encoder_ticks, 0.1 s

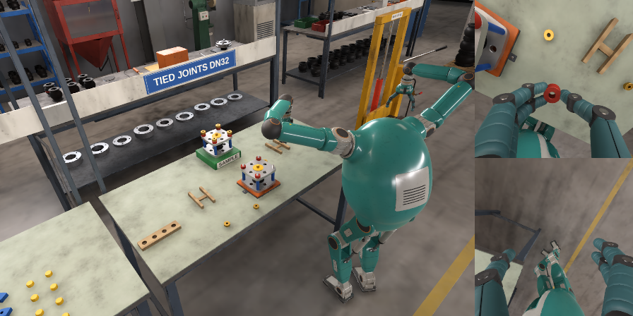R joints 29 124 -3 111 123 -86 155, 366 -412 221, -1 0 -100, -66 -75 1, 121, tips 0 -70 145, 12 68 146, -12 68 147. L joints 124 106 -94 125 -71 87 4, 366 350 172, 1 -1 -100, 78 -63 2, 16, tips 0 16 144, 12 -17 145, -12 -17 145. Torso joints 441. Base. Camera -1004 1037 1111, 79 -23 -57, -32 -95 -5
2375,3455,2017,3308,3450,1066,3815,121,0,-70,145,12,68,146,-12,68,147,3454,3253,973,3468,1246,3043,2093,16,0,16,144,12,-17,145,-12,-17,145,441,0,0,2048

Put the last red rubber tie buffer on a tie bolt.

2385,3453,2009,3309,3449,1066,3815,120,0,-69,145,12,68,147,-12,68,147,3455,3251,974,3469,1246,3044,2095,1,0,-4,135,12,0,138,-12,-1,139,441,-1,1,2124
